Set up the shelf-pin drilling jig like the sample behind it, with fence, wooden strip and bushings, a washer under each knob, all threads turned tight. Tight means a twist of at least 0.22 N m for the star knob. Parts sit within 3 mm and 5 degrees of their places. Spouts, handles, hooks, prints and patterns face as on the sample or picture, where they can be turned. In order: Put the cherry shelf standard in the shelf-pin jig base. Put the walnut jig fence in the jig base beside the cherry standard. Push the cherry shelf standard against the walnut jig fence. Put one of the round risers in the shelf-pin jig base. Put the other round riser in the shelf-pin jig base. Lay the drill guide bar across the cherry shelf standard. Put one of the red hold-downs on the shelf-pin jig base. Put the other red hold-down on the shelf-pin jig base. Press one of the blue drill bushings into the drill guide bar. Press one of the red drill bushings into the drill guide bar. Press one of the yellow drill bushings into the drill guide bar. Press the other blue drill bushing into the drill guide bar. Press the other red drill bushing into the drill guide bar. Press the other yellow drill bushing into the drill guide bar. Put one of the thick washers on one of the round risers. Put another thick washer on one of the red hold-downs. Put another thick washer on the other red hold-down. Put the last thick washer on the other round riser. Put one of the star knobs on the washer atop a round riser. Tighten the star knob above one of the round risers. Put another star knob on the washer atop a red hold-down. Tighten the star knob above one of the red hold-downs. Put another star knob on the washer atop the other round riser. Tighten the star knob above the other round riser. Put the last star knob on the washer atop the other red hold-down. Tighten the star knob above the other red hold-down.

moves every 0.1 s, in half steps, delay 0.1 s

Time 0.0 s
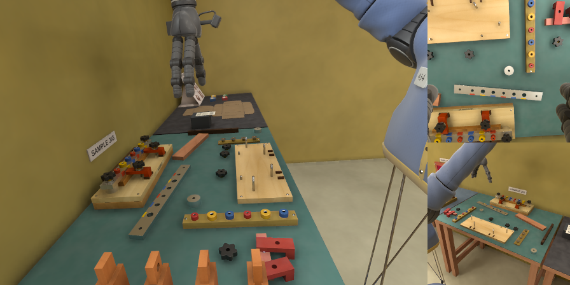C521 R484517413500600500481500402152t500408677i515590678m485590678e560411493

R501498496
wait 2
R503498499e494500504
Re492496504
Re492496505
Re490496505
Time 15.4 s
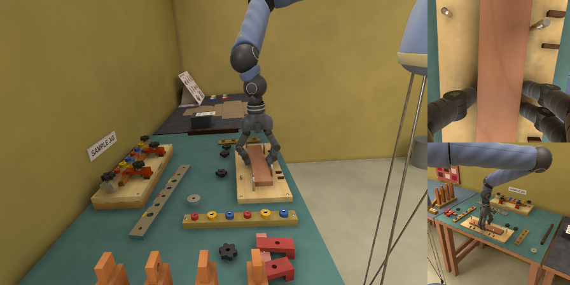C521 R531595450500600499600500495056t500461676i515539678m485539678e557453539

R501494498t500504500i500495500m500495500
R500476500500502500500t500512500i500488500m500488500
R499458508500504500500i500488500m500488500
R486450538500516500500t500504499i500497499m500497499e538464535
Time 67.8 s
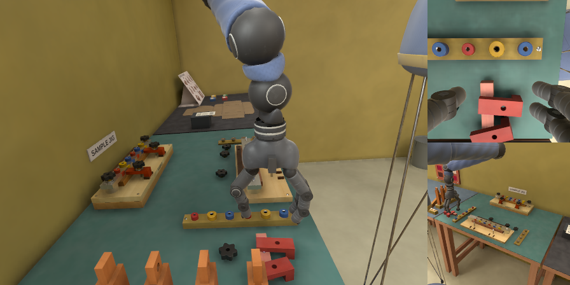C521 R523585359499600501599501487085t500446676i515553678m485553678e510456458

R502532460497502501500e500530470
R501518485
hold
hold
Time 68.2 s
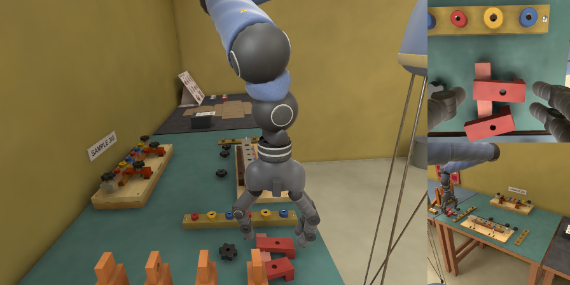C521 R523590352499600501599501485085t500446676i515553678m485553678e509461448

hold
R502508494
R502518494
R503520497
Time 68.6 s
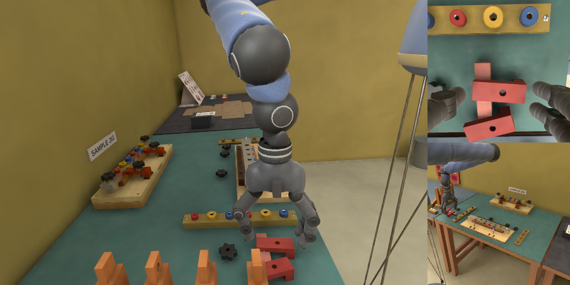C521 R523592351499600500599501485085t500446676i515553678m485553678e509462448

R503516499
R501510498
hold
hold
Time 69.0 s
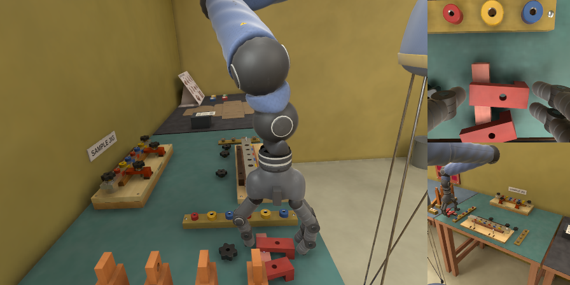C521 R523595351499600500599501485085t500446676i515553678m485553678e509465448

Rt500505500i500496500m500496500
Ri500495500m500495500
R503498499t500505500i500495500
Ri500498500m500498500
Rt500505500i500497500m500497500
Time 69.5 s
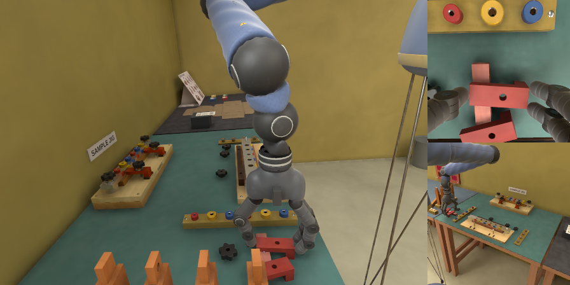C521 R523595351499600500599501485076t500451676i515549678m485549678e509465448

Rt500508499i500494499m500494499
R503498497
R512498496t500509499i500493499m500493499
R521498495
R524498494i500494500m500494500
R521498495t500506500i500496500m500496500
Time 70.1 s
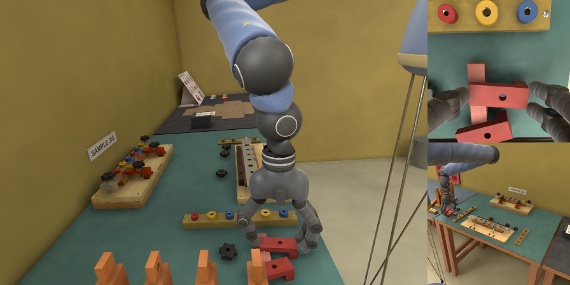C521 R525595351499600500599501485074t500451676i515548678m485548678e509465447

R514500497t500502500i500499500m500499500
Rt500499500i500501500m500501500
Rt500498500i500502500m500502500
Rt500497500i500504500m500504500
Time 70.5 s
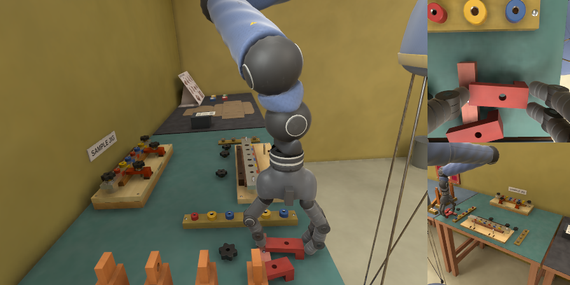C521 R528595351499600500599501485076t500450676i515549678m485549678e509466447

Rt500496500i500504500m500504500
hold
hold
hold
Rt500499500
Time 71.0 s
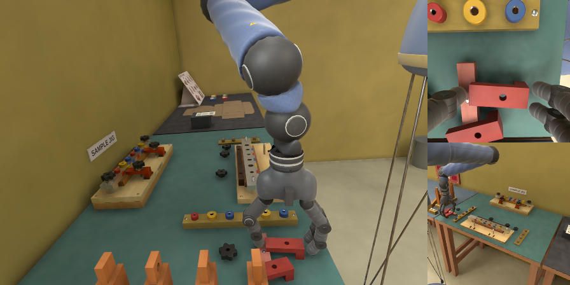C521 R528595351499600500599501485084t500446676i515553678m485553678e509466447

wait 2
R503482497t500509500i500491500m500491500
R503466497500496500500t500512500i500488500m500488500
R505464498500476500500t500512500i500488500m500488500
R507472498502458501500t500512500i500488500m500488500
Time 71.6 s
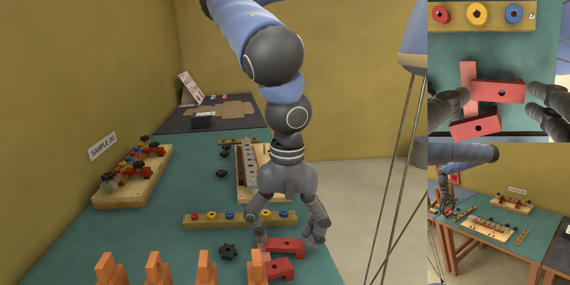C521 R528590350499600500600501493065t500456676i515543678m485543678e509462447

R506480496502446501500t500512500i500488500m500488500e493466489
R508488496501442498500t500507500i500493500m500493500e495470490
R508492496501442498500e496474494
R508496496500442500500t500503500i500497500m500497500e497478490
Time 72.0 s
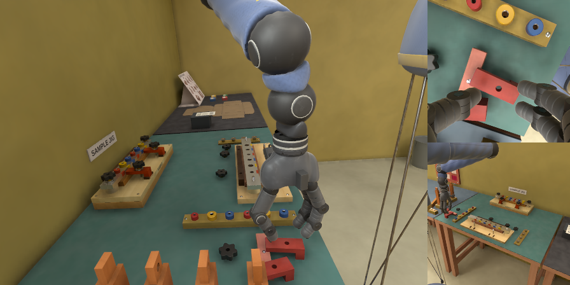C521 R529587350499600500596501529045t500466677i515533678m485533678e508456445

R507498498500444500500t500502500i500499500m500499500
R507498498500444500500t500505499i500496499m500496499
R508498496500442500500t500501500i500499500m500499500
R508498496501442498500t500503499i500497499m500497499
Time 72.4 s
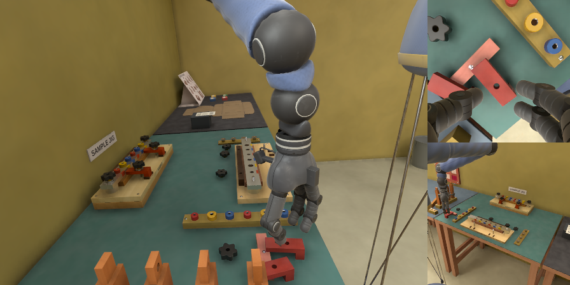C521 R531587350499600500575501567040t500469676i515531678m485531678e507452442

R508500496501442498500t500500501i500498501m500498501
R508502496500442500500t500502500i500499500m500499500e498476482
R507504498500446500500t500505499i500497500m500497500
R507504498500450500500t500499500i500499500m500499500
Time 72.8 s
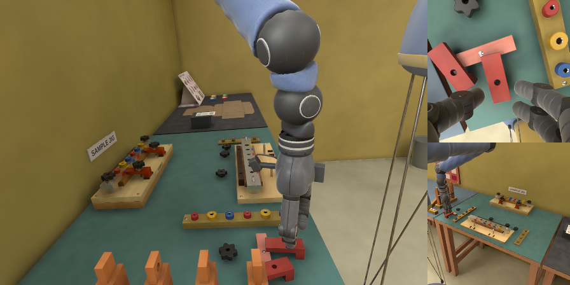C521 R532588350499600500539500592037t500470676i515529678m485529678e507447439

R505504498500462500500t500498500m500500501
R503502497500474500500t500497501
R503500499i500501500m500501500
R503500499
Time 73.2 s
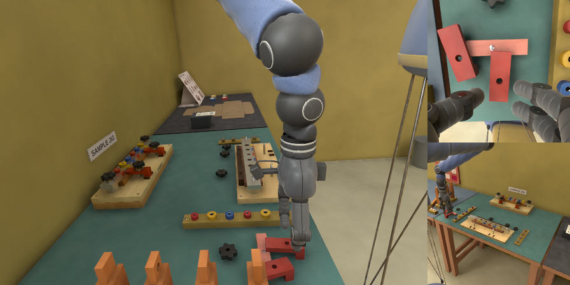C521 R533589350499600500514500599037t500470676i515528678m485529679e506445436

R503500499500500500500
hold
R501500498
R501508498
R501520498
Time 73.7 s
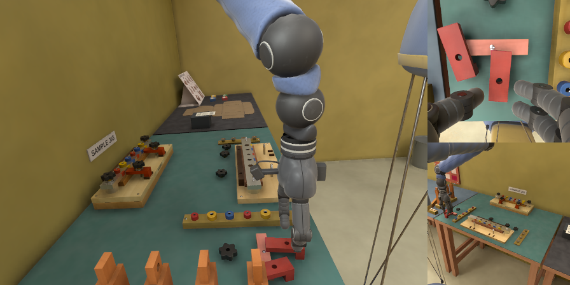C521 R533589350499600500514500599037t500469677i515529678m485529678e506445436

R503526499
R503526499
R501522498
R501516498t500504500i500496500m500496500
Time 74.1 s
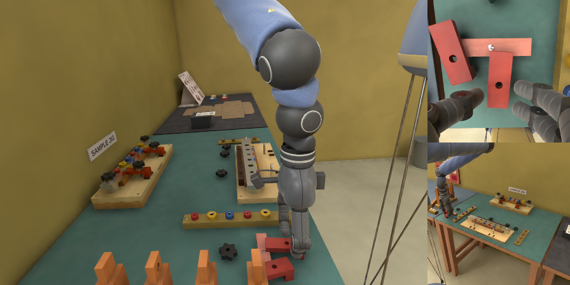C521 R533594350499600500514500599037t500469677i515529678m485529678e507449436

R501508498t500505500m500495500
Rt500505500i500496500m500495500
Rt500505500i500495500m500495500
Rt500505500m500495500
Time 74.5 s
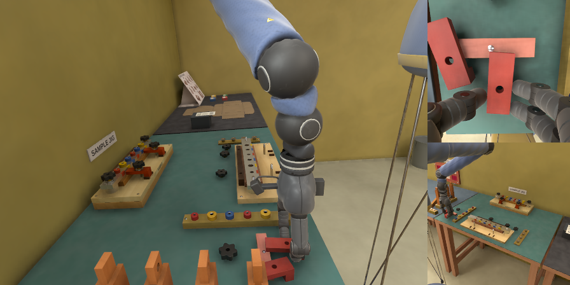C521 R532597350499600500514500599029t500474677i515525678m485525678e507451436

Rt500501500i500501500m500499500
R503500499t500512495i500492497m500491497
Rt500523490i500483494m500483493
Rt500530486i500477491m500477491
